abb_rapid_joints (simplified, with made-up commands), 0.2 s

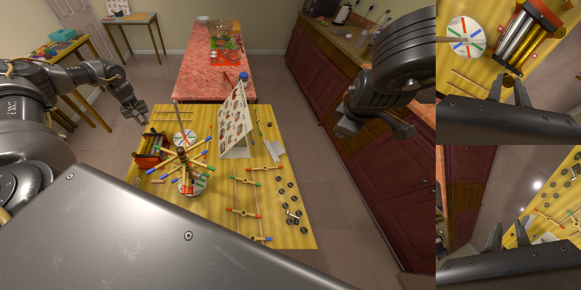R joints 129 16 -123 117 -75 1 116, 547 -222 421, 41 -29 -86, -81 32 -49, 26. L joints 93 67 -112 76 -68 7 143, 484 603 198, 6 -3 -100, -69 72 -6, 24. Torso joints 932. Base. Head 22 54. Camera 118 28 758, 55 22 -81, 37 -93 0
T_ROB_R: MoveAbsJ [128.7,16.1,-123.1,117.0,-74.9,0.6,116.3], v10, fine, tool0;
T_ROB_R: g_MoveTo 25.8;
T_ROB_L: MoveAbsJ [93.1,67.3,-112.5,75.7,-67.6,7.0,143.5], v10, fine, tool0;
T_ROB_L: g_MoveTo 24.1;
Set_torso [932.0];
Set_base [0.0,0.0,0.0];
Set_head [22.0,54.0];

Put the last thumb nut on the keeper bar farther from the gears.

T_ROB_R: MoveAbsJ [128.6,16.1,-123.1,116.9,-74.8,0.6,116.2], v10, fine, tool0;
T_ROB_L: MoveAbsJ [89.5,65.3,-115.9,67.6,-63.6,9.9,146.7], v300, fine, tool0;
T_ROB_L: g_MoveTo 0.3;
Set_head [21.9,54.0];
